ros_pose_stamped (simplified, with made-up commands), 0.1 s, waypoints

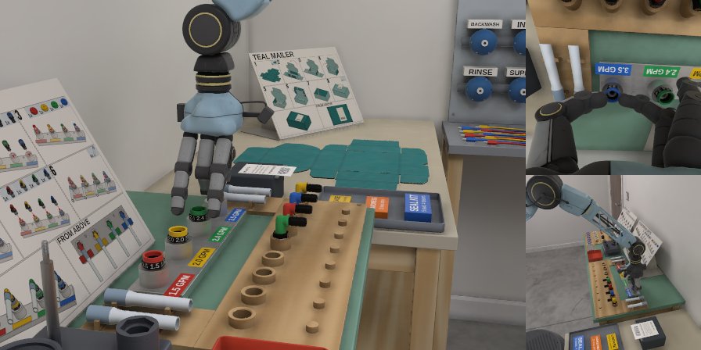R 773 -345 51, 0 0 -100, 36 93 1, 16, tips 0 -21 158, 30 109 168, 0 18 160, -30 109 169. Camera 844 692 375, -14 -95 -28, -99 15 0
pose: {position: {x: 0.7731, y: -0.3449, z: 0.0509}, orientation: {x: 0.185, y: 0.983, z: 0.003, w: 0.001}}
gripper: {position: 0.0157}
thumb: {thumb_x: 0.0000, thumb_y: -0.0212, thumb_z: 0.1579}
index: {index_x: 0.0303, index_y: 0.1094, index_z: 0.1684}
middle: {middle_x: 0.0000, middle_y: 0.0178, middle_z: 0.1601}
ring: {ring_x: -0.0303, ring_y: 0.1089, ring_z: 0.1689}

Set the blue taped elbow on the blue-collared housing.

pose: {position: {x: 0.7731, y: -0.3449, z: 0.0659}, orientation: {x: 0.185, y: 0.983, z: -0.002, w: 0.001}}
gripper: {position: 0.0167}
thumb: {thumb_x: 0.0000, thumb_y: -0.0221, thumb_z: 0.1579}
index: {index_x: 0.0303, index_y: 0.1238, index_z: 0.1581}
middle: {middle_x: 0.0000, middle_y: 0.0184, middle_z: 0.1603}
ring: {ring_x: -0.0303, ring_y: 0.1229, ring_z: 0.1578}
